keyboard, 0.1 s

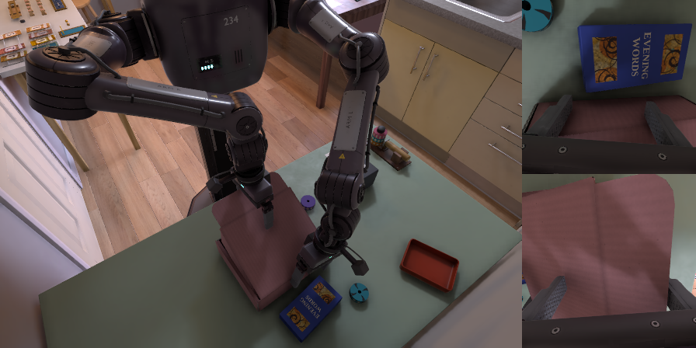R -33 661 429, 5 100 -8, -57 10 82, 107. L 101 755 297, -23 96 -16, -79 -28 -54, 90. Base. Camera 805, -2 77 63, 100 3 0

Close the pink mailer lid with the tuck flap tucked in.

R> d3 f2 s5 k1 l1
